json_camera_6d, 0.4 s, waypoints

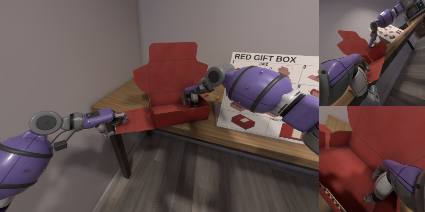R 146 4 582, 0 82 57, -47 -50 73, 33, tips 15 14 125, 15 80 126, 6 43 74, -10 40 66. L -162 93 484, 42 55 72, -72 69 -11, 30, tips 16 -16 107, 16 -78 108, 6 -44 74, -10 -40 66. Base. Head 6 34. Camera 349, 0 -83 -56
{"right": {"position": [0.146, 0.004, 0.582], "rotation": [-0.882, 0.264, -0.390, -0.471, -0.501, 0.726], "gripper": 0.033, "thumb": [0.015, 0.014, 0.125], "index": [0.015, 0.080, 0.126], "middle": [0.006, 0.043, 0.074], "ring": [-0.010, 0.040, 0.066]}, "left": {"position": [-0.162, 0.093, 0.484], "rotation": [0.555, 0.471, -0.686, -0.719, 0.686, -0.111], "gripper": 0.030, "thumb": [0.016, -0.016, 0.107], "index": [0.016, -0.078, 0.108], "middle": [0.006, -0.044, 0.074], "ring": [-0.010, -0.040, 0.066]}, "base": [0.000, 0.000, 0.000], "head": [0.099, 0.600]}

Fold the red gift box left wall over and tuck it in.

{"right": {"position": [0.147, 0.012, 0.587], "rotation": [-0.884, 0.264, -0.386, -0.467, -0.501, 0.728], "gripper": 0.034, "thumb": [0.018, 0.012, 0.125], "index": [0.014, 0.080, 0.125], "middle": [0.006, 0.043, 0.074], "ring": [-0.010, 0.040, 0.066]}, "left": {"position": [-0.131, 0.074, 0.482], "rotation": [0.561, 0.469, -0.682, -0.723, 0.679, -0.127], "gripper": 0.031, "thumb": [0.016, -0.015, 0.107], "index": [0.015, -0.078, 0.107], "middle": [0.006, -0.044, 0.074], "ring": [-0.010, -0.040, 0.066]}, "base": [0.000, 0.000, 0.000], "head": [0.098, 0.600]}
